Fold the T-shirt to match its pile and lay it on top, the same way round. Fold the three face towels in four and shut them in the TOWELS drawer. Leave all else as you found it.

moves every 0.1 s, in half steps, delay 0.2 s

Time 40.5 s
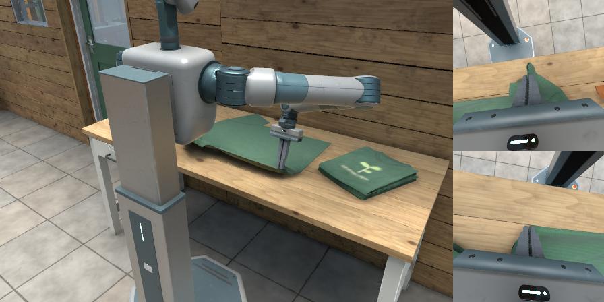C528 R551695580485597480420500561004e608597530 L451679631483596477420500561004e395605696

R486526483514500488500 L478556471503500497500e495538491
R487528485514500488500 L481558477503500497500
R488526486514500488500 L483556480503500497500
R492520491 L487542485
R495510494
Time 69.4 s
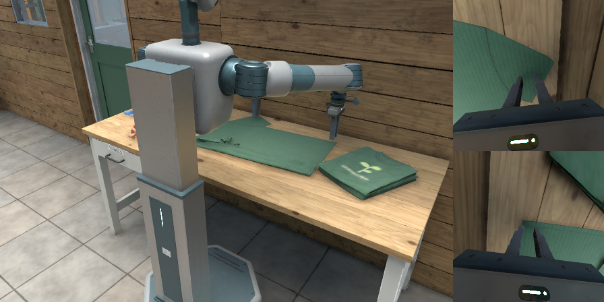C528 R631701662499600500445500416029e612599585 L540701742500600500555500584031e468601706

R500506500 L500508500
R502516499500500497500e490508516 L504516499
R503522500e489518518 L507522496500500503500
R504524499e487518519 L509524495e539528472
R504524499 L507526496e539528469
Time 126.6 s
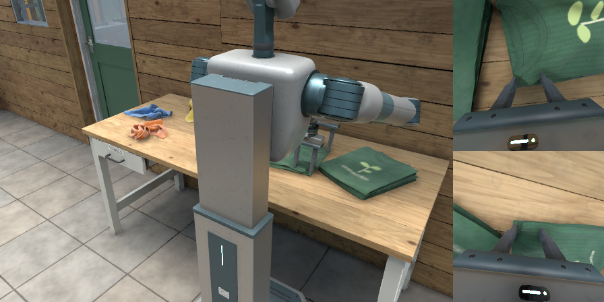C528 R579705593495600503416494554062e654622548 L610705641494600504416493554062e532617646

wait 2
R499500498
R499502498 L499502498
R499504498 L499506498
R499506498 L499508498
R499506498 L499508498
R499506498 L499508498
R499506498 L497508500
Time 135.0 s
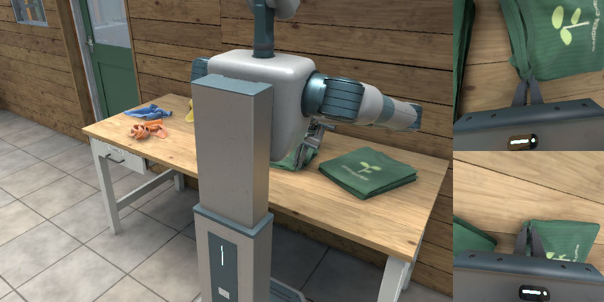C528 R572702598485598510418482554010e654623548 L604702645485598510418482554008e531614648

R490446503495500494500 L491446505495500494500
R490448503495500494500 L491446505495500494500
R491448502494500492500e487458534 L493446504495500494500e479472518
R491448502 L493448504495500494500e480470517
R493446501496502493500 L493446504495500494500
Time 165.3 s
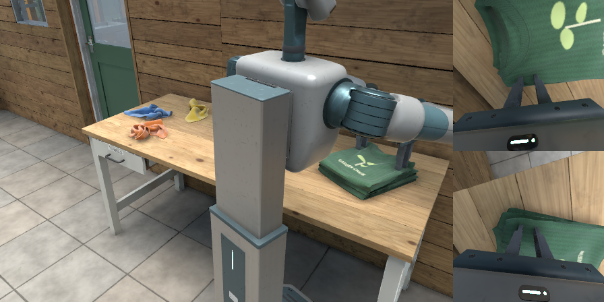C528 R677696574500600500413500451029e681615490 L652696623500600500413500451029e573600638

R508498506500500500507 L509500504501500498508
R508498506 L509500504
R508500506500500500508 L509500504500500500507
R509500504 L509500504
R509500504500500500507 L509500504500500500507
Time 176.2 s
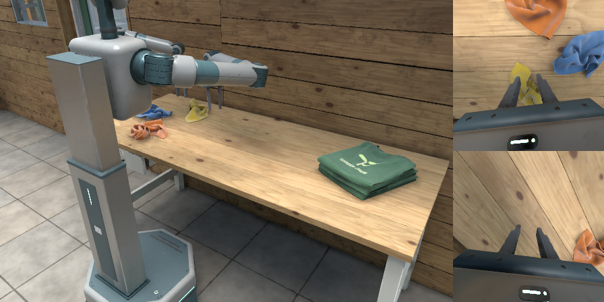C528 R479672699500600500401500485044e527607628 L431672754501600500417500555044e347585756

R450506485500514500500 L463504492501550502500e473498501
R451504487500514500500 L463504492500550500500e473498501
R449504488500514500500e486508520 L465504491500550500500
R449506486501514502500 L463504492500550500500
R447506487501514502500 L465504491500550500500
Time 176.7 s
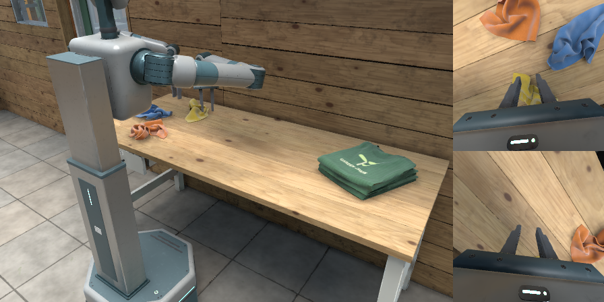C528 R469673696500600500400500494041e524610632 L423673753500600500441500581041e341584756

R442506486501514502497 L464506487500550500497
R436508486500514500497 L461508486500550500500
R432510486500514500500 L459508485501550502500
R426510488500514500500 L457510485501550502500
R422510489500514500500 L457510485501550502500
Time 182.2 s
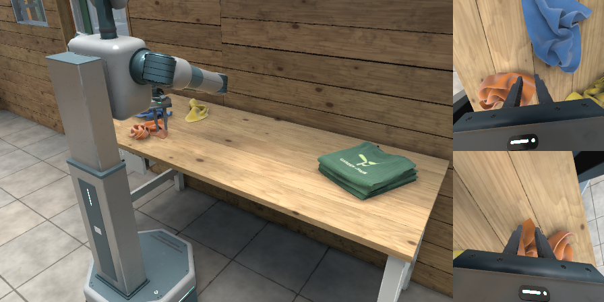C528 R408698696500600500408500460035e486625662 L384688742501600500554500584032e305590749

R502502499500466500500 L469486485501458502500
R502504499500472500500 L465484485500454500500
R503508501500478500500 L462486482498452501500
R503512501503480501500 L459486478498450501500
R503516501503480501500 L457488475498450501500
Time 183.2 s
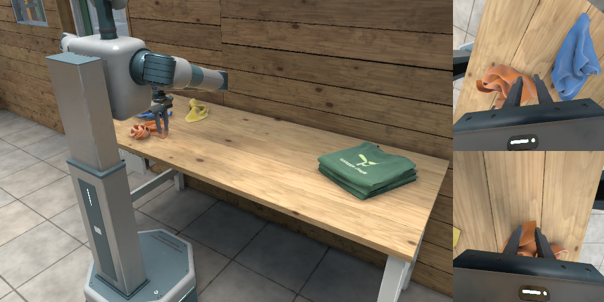C528 R409702697500600500431500428035e486624663 L370683736500600500494500600032e289589742

R501518497 L468496475500466500500
L481496483
hold
R501500497502498499500
hold
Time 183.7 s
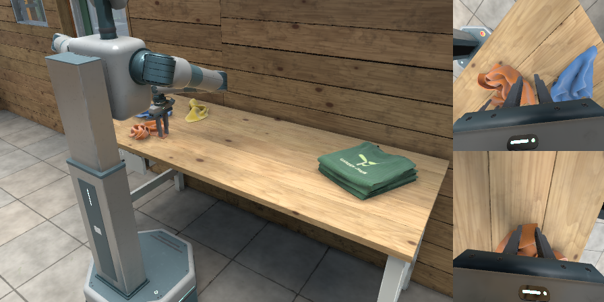C528 R409706697500600500437500422035e486624663 L363683731501600500470500595032e283589739

hold
R499498498500500500500
hold
hold
L499498498
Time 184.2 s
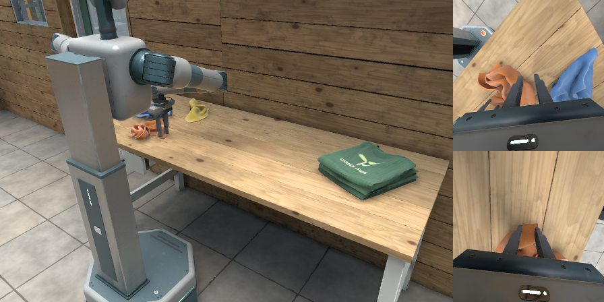C528 R409706697500600500438501422035e485624663 L363683731500600500469500595032e283589739

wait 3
R501500497
R501502497
R501504497
R501506497
R501506496
R501506496
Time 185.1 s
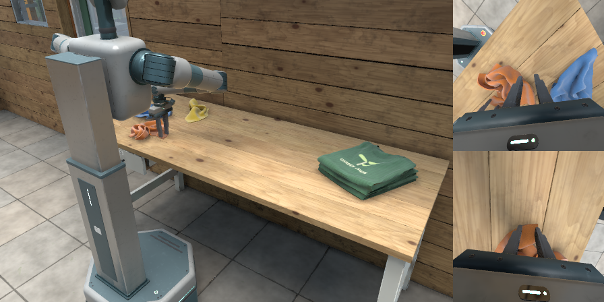C528 R409707697500600500438500422035e485624663 L363683731500600500470500595032e282589738

R499506496
R499506498
R499506498
R501504497500500500496
R502504499
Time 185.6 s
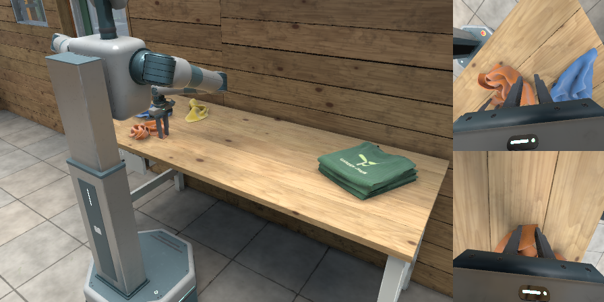C528 R409708697500600500438500422035e485625663 L363683731500600500470500595032e282589738

R503502501500500500494
R505502502
R505502502500500500495
R506504504
R506504504500500500495
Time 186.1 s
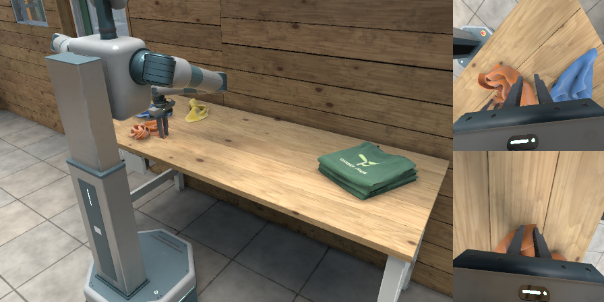C528 R410708698500600500438500421020e485625663 L363683731500600500470500595032e282589738

hold
R506502504500500500495
hold
R506504504500500500497
R506504504
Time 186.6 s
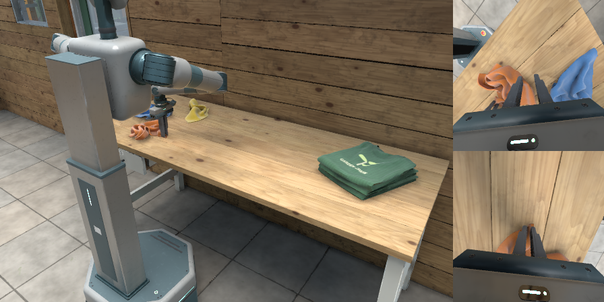C528 R410708699500600500438500421011e485624663 L363683731500600500470500595032e282589738

hold
R508502504
hold
R505504502
hold
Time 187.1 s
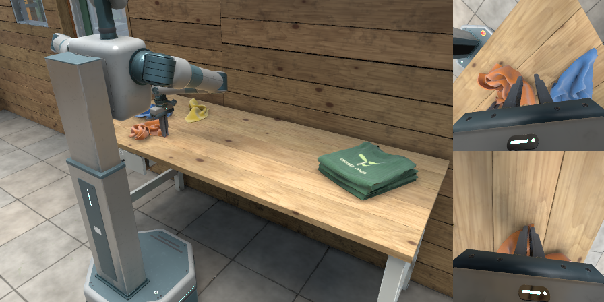C528 R411708700500600500438500421007e486624663 L363683731500600500470500595032e282589738

hold
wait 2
R501498497
R501492497
hold
hold
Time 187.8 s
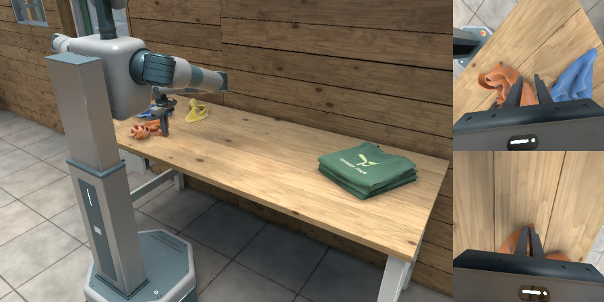C528 R411708700500600500438500421007e486624663 L363683731500600500470500595032e282589738

L501498496
R501496497502500499500
hold
hold
hold
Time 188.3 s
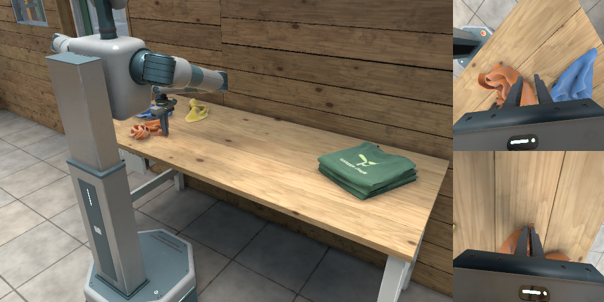C528 R412708700500600500438500421007e486624663 L363683731500600500470500595032e282589738

R503498501 L503498501 B498500500
R506498506 L506498504 B496500500
R510498511 L510498509 B493500500
R513498514 L513496514 B490500500
R517498519 L517498519 B488500500
R519498525 L521498524 B487500500
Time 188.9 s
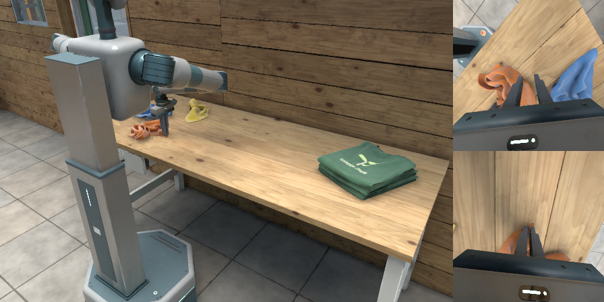C528 R411708700500600500438500421007e485623660 L363683731500600500470500595032e282589737

R523498528 L523498528 B486500500
R523498530 L525498529 B485500500
R524498528 L525498529 B486500500
R522498526 L522496526 B487500500
R521498524 L521498524 B488500500
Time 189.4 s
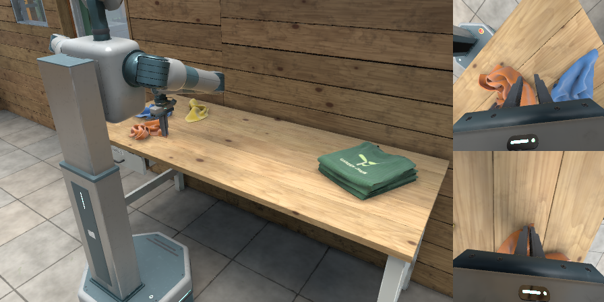C528 R411707699500600500438500421007e481622655 L362683730500600500470500595032e282589734

R518498521 L518498521 B490500500
R513498514 L513498514 B493500500
R510498509 B496500500
L506498504
hold
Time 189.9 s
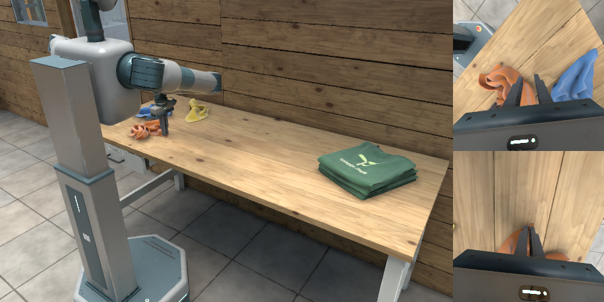C528 R411707700500600500438500421007e479621651 L363683731500600500470500595032e282589732

hold
hold
hold
R501496496500500506500 L506500468500502500500
R501496496500500513500 L512502443497506499500
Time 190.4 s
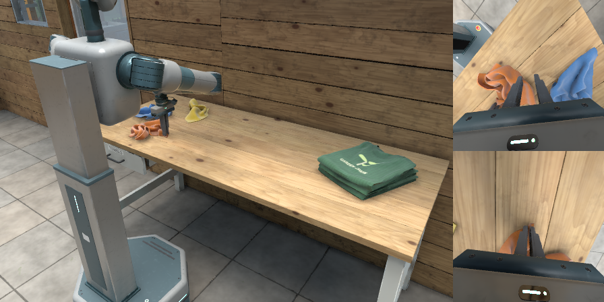C528 R412707700500600500438501421007e479621651 L363683731500600500470500595032e282589732

R502494495500500519500 L519506419497508499500
R504494494499500522500 L520508411496508499500
R502494495500500523500 L521510408496510499500
R503492497500500523500 L521512408495510498500
R501492496500500525500 L522514410495510498500
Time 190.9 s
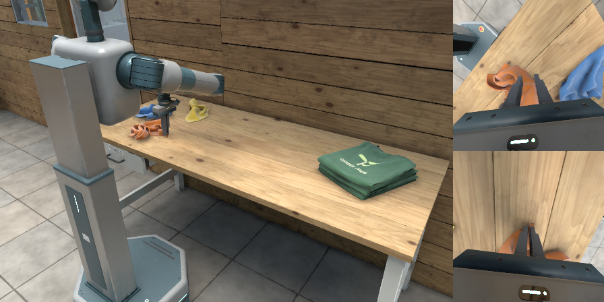C528 R412707700491600500439494421007e484623647 L366684719501600498473502596032e286591733

R503492497500500523500 L522516410495510498500e548522517
R502494495502500523500 L523518409496510499500e560522521
R505494496500500519500 L524522411498508501500
R503494497502500518500 L525526413498508501500
R505494496501500516500 L525530415500508500500
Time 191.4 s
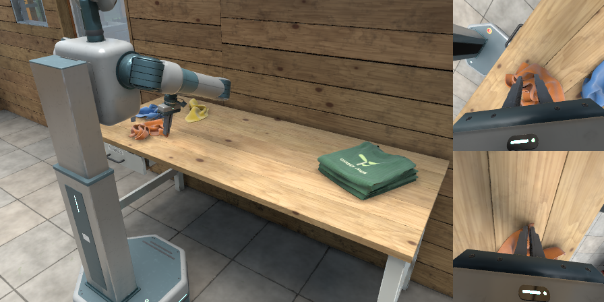C528 R412706700475597500440485421007e490626640 L370687702502600495480505598032e296596737

R502494495500500517500 L524534417500508500500
R503494497500500517500 L524536424500508500500
L519526445
R501496497 L512514466
hold
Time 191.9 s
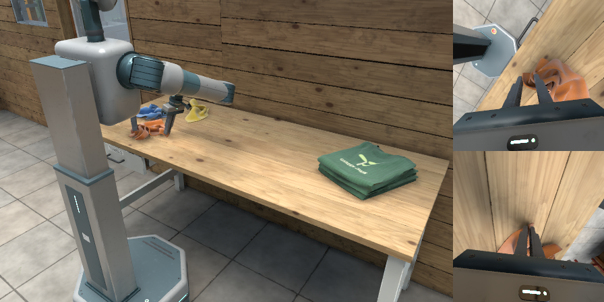C528 R413705699464593500442478421007e493629636 L375694687501600496485505599032e311605740

hold
hold
hold
L501514497
L501530497503500501500
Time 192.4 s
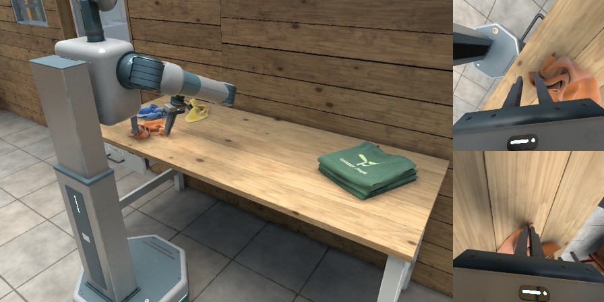C528 R413705699463593500443477421007e494629636 L376695684501600495486505599032e313607740

L499542498504500501500
L499546498507500502500
L500546500
L501544497507500502500e518526498
L501532497
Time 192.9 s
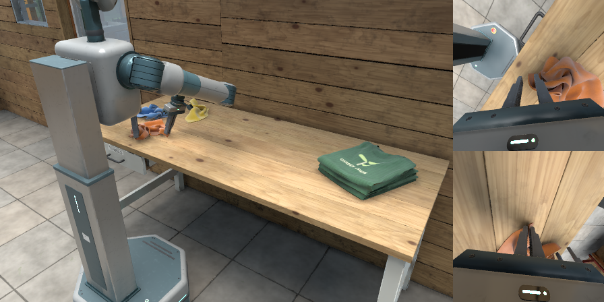C528 R413705699463593500443477421007e494629636 L376702684500600497486503599032e315612739

hold
hold
hold
hold
L499502498500500500494
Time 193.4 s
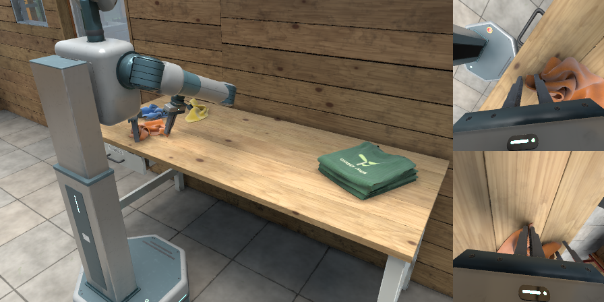C528 R413705699463593500443477421007e494629636 L376707684500600500486500599032e317614738

hold
hold
hold
L499502496498500501492
hold
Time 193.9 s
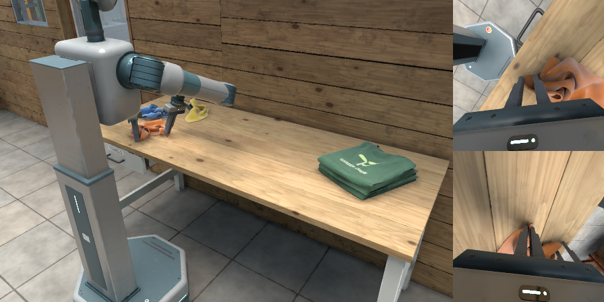C528 R413705699463593500443477421007e494629636 L376707684500600501486500599026e317614738

L499502498
hold
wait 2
L499502498500500500494
hold
hold
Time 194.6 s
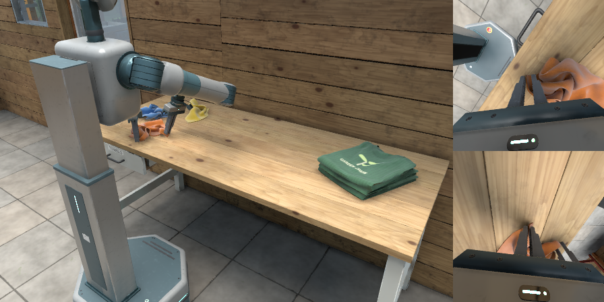C528 R413705699463593500443477421007e494629636 L376707684500600500486500599017e316614738

hold
L501502496498500501496
hold
L499502496
hold
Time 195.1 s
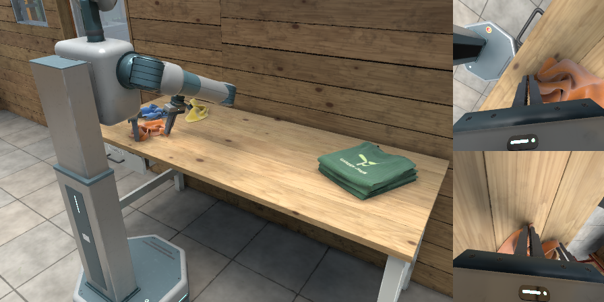C528 R413705699463593500443477421007e494629636 L376707685500600500486500599006e316614738

L499502496500502500495
hold
hold
hold
hold
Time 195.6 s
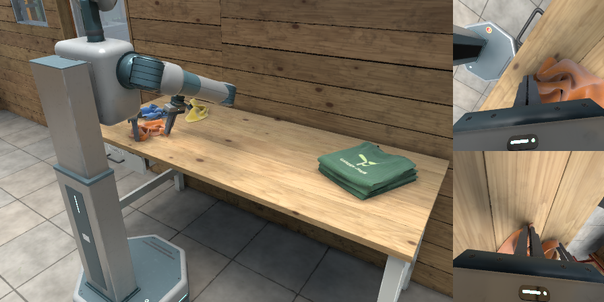C528 R413705699463593500443477421007e494629636 L376707685500600500487500599002e316614738

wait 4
R508482493501500491500 L501484497
R516464490500500481500 L504464499498502501500
R523448486500500477500 L505446502498504501500
R528442482500498475500 L508438504
R531442479500496477500 L509436507500508500500
R534444476501492478500 L511438507500510500500
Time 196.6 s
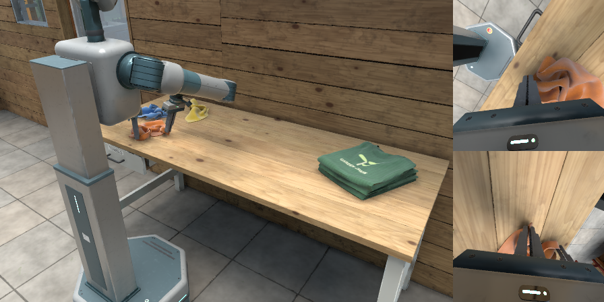C528 R416700698471596500441482421006e495623638 L376702685500600499488501599002e316610739

R538446474502490482500e518444509 L515442512500514500500
R539450472500486483500 L518444515500518500500
R543452470501486485500 L521448518500518500500e514446510
R544454468502486487500 L522452520500518500500e511450509
R546456467500486487500 L524454521500516500500
